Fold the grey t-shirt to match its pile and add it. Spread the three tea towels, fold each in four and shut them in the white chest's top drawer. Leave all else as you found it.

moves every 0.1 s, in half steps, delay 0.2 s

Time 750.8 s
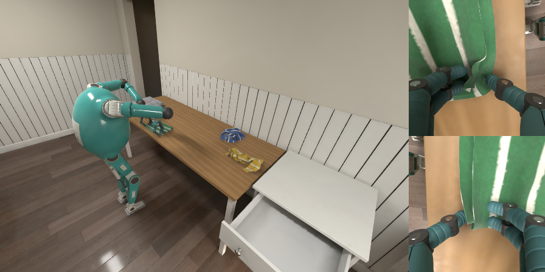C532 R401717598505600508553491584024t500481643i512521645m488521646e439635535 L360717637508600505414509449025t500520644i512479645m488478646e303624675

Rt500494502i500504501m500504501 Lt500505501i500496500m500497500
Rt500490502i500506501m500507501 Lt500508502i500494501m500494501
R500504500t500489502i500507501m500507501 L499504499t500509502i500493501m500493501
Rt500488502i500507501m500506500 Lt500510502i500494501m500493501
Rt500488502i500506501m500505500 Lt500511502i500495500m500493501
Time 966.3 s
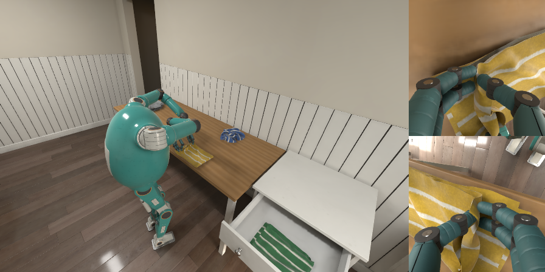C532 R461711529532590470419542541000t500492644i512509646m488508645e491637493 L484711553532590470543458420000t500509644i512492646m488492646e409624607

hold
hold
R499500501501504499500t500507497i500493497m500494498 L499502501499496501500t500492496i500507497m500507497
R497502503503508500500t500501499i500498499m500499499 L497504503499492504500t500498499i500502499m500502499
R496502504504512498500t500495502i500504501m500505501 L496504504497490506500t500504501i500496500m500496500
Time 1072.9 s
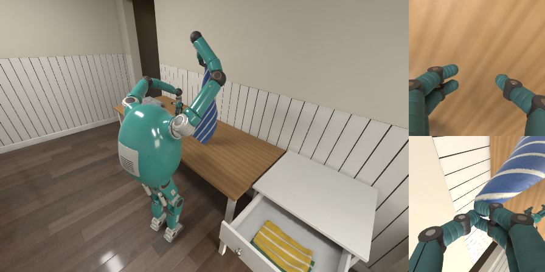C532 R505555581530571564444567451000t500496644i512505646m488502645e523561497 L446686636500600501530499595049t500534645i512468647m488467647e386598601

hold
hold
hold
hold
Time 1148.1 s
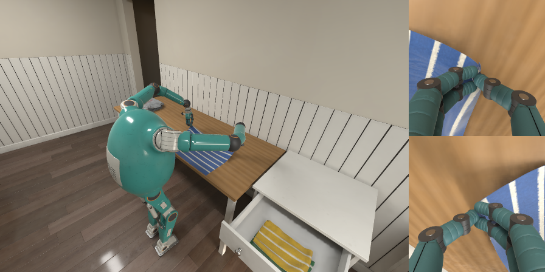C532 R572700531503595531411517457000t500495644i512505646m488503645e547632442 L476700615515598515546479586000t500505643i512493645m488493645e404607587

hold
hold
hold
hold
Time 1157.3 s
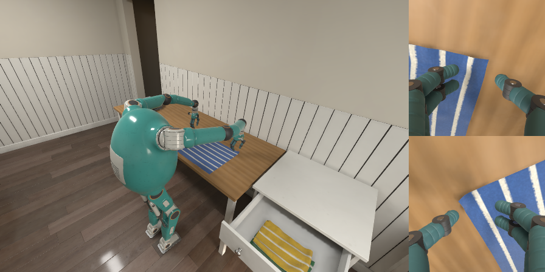C532 R577707538500600505409502458048t500467646i512532647m488532647e540634471 L486708627502600502556497582048t500533646i512469647m488468647e427626583

Lt500499500i500501500m500501500
R499502501497498500500 L499500496499494501500
R494504500496494501500 L494502489497488503500t500498500m500502500
R492508500494492500500 L490506484496484501500t500497499i500502499m500503499
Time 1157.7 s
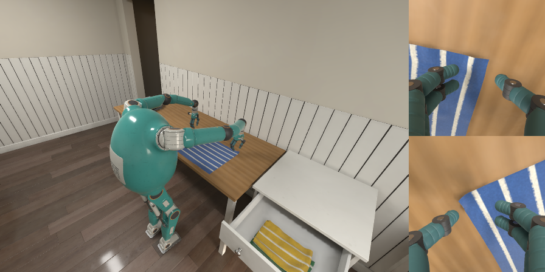C532 R577707538500600505409502458048t500467646i512532647m488532647e539634471 L486708626502600502556497583047t500533646i512469647m488469647e427626583

R493514499493492501500 L490512484494484503500t500499500i500501500m500501500
R494512500 L494510489497488503500
R497506500497498500500 L497506494499496501500
hold
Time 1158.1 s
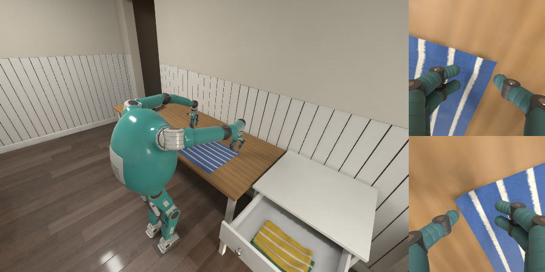C532 R575709537499600500412499453048t500467646i512532647m488532647e537636475 L484710623500600499546501589044t500531645i512470646m488470646e426626584

hold
hold
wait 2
R501502501 L501502499
hold
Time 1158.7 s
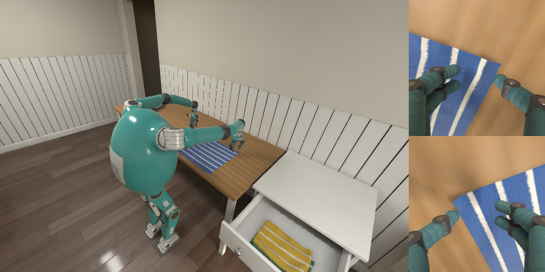C532 R575709537499600500412499453048t500467646i512532647m488532647e537636475 L484710623500600499546501589044t500531646i512470647m488470647e425626584

hold
hold
R499508499 L499506501
R497516497 L499512501499498501500
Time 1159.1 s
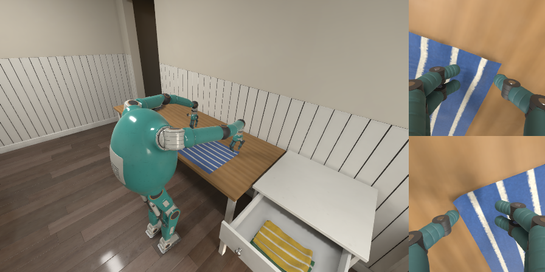C532 R575710537499600500412499453048t500467646i512532647m488532647e536636476 L484710623500600499546501589044t500531646i512470647m488470647e426626584

R499522499499502501500 L500518500
R500520500 L500518497
R497520500 L497520500
R499520499 L499520501
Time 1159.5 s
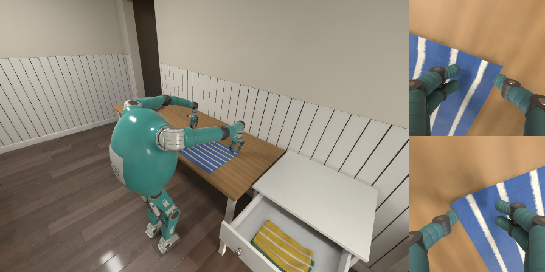C532 R575713537498600499411498454048t500467646i512532647m488532647e535637477 L484713623499600498545502589044t500531646i512470647m488470647e427628583

hold
L501504499
hold
R500500500
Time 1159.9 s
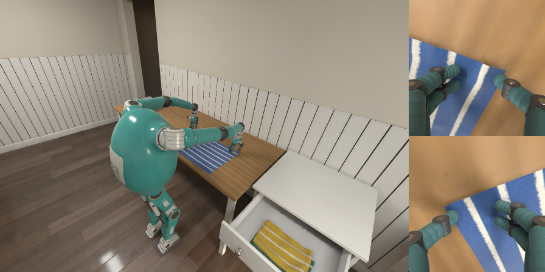C532 R574716537498600499411498454048t500467646i512532647m488532647e533640478 L484716623499600498545502589044t500531646i512470647m488470647e428631582

hold
hold
R500504500 L500502500
R500506500 L500506500
R500508500 L500510500
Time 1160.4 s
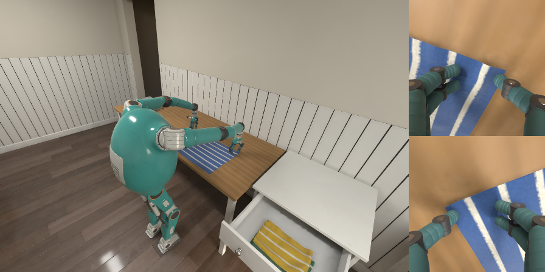C532 R574716537498600499411498454048t500467646i512532647m488532647e533640478 L484716623499600498545502589044t500531646i512470647m488470647e428631582

R500508500 L500508500
R500508500 L500508500
R500510500 L500510500
Ri500499500 L500512500
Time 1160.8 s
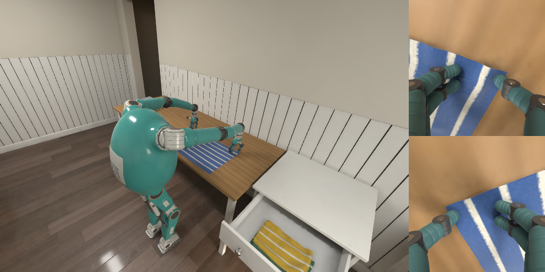C532 R575717537499600499411499454047t500468645i512532647m488532647e532640479 L484718623499600498545502589044t500531646i512470646m488470647e428632582

Rm500499500
hold
Ri500499500
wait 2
Rt500502500i500498500m500498500 L501510501t500497499i500501500m500502500
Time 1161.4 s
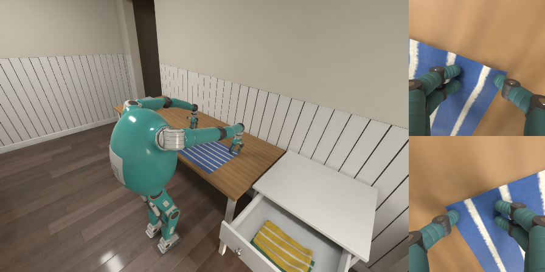C532 R575717537499600499411499454047t500467645i512532647m488532647e531641480 L484718623499600499545502589044t500531645i512470646m488470646e428633581

R500506500t500508499i500494499m500494499 L501508501t500492498i500505499m500506499
Rt500513497i500490498m500490498 L501506501t500487497i500509498m500510498
R500504500t500513497i500489498m500490498 Lt500488497i500510498m500510498
Rt500511498i500491499m500491499 Lt500490498i500509499m500509499
Rt500506500
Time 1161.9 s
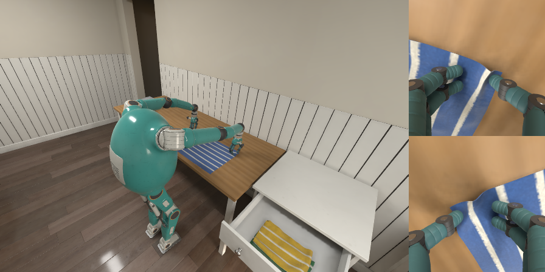C532 R575718537499600499411499454033t500476643i512526645m488525645e532641480 L484718623499600498545502589030t500522643i512475645m488476645e429633582

Rt500504500i500495500m500495500 Lt500496500i500505500m500506500
R500502500t500501501 Li500503501m500504500
R500506500t500499501 L500506500t500501501i500501501m500501500
R499506499t500498502i500500501m500500501 Lt500502502i500500501m500500501
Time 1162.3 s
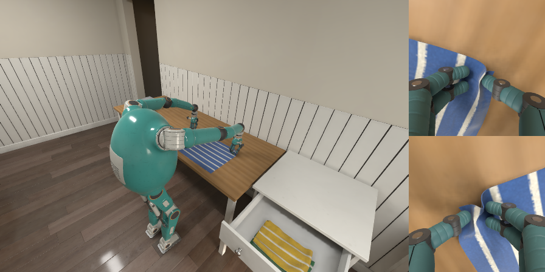C532 R575718537498600499411498454017t500484642i512518645m488518645e532641480 L484718623499600498545502589015t500515642i512483644m488483644e428633582

R499508499t500497502 L499508499t500503502i500499501m500499501
Rm500501501 L500510500t500503502m500498502
R499510499i500501501
Rm500501501 L500512500
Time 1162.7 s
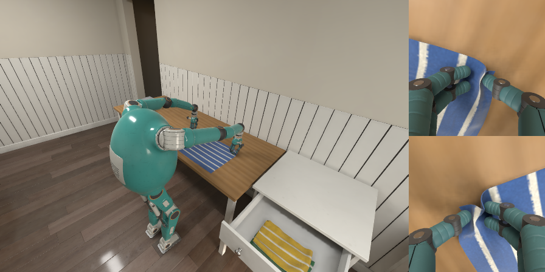C532 R575718537499600499411499454016t500484644i512517645m488517645e531641480 L484718623499600499545501589015t500516644i512484645m488484645e429633581

R500512500t500497501 Lt500503501i500498501
Rt500495502i500503501m500503501 Lt500504501i500497501m500496501
R500510500t500494502i500505501m500505501 L500510500t500506502i500496502m500495502
Rt500493502 Li500495502
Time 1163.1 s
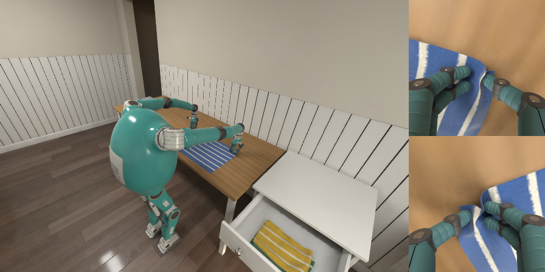C532 R575718537499600499411499454016t500484644i512517645m488517645e531641481 L484718623499600499545501589015t500516644i512484645m488484645e429633581

R500508500t500492502i500506501m500506501 Lt500507502i500494502m500494502
Rt500491503i500506502m500506502 Lt500507502i500494502m500493502
Rt500499501i500501501m500500501 L499508499t500503502i500497502m500496502
R500508500t500504500i500496500m500496500 Lt500502501i500497502m500498501
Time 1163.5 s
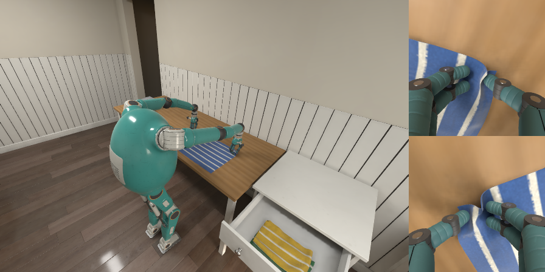C532 R575718537499600499411499454022t500481644i512520646m488520646e531641480 L484718623499600499545501589019t500518644i512482645m488483645e429633581

R499508499t500509497i500492498m500492498 L500508500t500497500i500501501m500502500
R499506499t500510497i500492498m500492498 Lt500493498i500504499m500505499
Rt500509497i500492498m500492498 Lt500489496i500507498m500508497
R501504501 Lt500489496i500508498m500509497
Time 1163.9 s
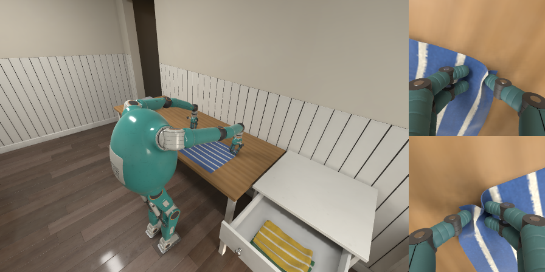C532 R574718537498600499411498454010t500488642i512515645m488515645e532641480 L484718623499600499545502589017t500517645i512482646m488483646e428633582

R501504501t500502500i500497500m500497500 Lt500493498
R500506500t500499502i500500501m500500501 Lt500498500m500503500
Rt500497502i500501501m500502501 L499506501t500502502i500501501m500500502
R499508499t500497502i500501501m500502501 L499508501t500503502i500499501m500499502
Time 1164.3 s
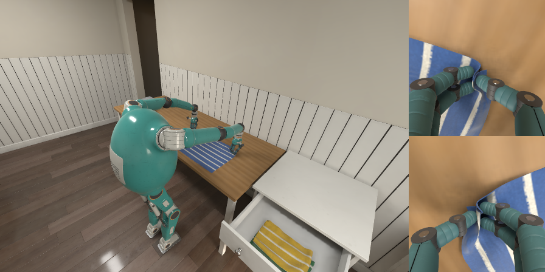C532 R575718537498600499411498454003t500491642i512512644m488511644e531641480 L484718623499600498545502589001t500508642i512488644m488491643e428633582

R499510499t500497502 L500510500t500503502m500498501
Rt500496502i500502501m500502501 Li500499501m500498501
R499512499 Lt500503501
Ri500502502m500503502 L499512499i500498502m500497502
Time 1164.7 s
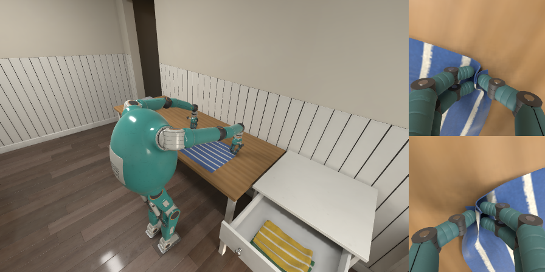C532 R575718537499600499411499454005t500490643i512512645m488512645e531641480 L484718623499600499545501589004t500510643i512488644m488490645e429633581

Rt500496502 Lt500503502
Rt500495502 Lt500504502i500497502m500496502
R500510500t500497501i500502501m500502501 Lt500502502m500497502
Rt500502500i500499500m500498500 L500510500t500498499i500501500m500501500
Rt500507498i500495499m500495499 Lt500493497i500504499m500505498
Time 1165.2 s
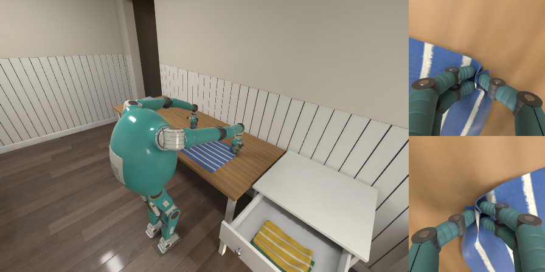C532 R574718537499600500411499454005t500489643i512511645m488511645e531641481 L484718623499600499545501589004t500511644i512489645m488491645e428633581

R501508499t500508497i500494498m500494498 Li500505499
Rt500507497i500494498m500495498 L500508503t500493497i500505499m500505498
Ri500494498m500494498 L500506503t500493497
hold
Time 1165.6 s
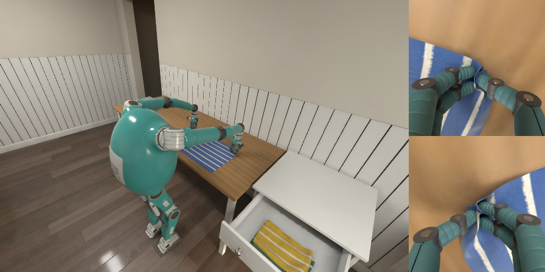C532 R574718537498600499411498454000t500492643i512510645m488510645e531641480 L484718622499600499545502589001t500509643i512490644m488492644e428633582

R500506500
L500508500
hold
hold
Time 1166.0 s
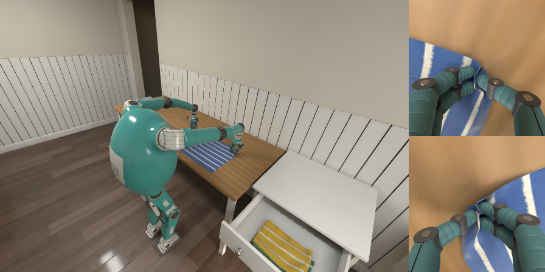C532 R574718537498600499411498454000t500492643i512509644m488509645e531641480 L484718623499600499545502589001t500509643i512490644m488492644e429633582

R499496499500498500500 L499496499
R497482497 L497484497500502500500
R496468493501498499500t500507497 L496468496i500505499m500505499
R492460489501496499500 L492460491501504499500t500493497
R487460484500496500500 L486458486501506499500
